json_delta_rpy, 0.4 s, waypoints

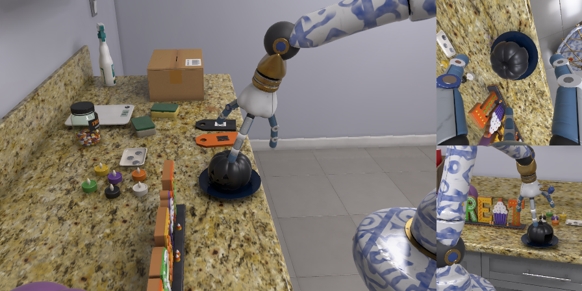R 502 168 146, 30 8 -95, -95 13 -29, 142, tips 0 -82 147, 71 41 147, -71 41 146. Camera 53 766 545, 58 -66 -49, -75 -66 0

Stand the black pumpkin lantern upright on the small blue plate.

{"arm": {"position": {"x": -5.2, "y": -1.4, "z": 18.2}, "rotation": {"roll": -0.1, "pitch": 0.3, "yaw": 0.1}, "thumb": {"thumb_x": 0.0, "thumb_y": 0.1, "thumb_z": 0.1}, "index": {"index_x": -0.5, "index_y": -0.6, "index_z": 0.2}, "middle": {"middle_x": 0.4, "middle_y": 0.5, "middle_z": 0.1}}}
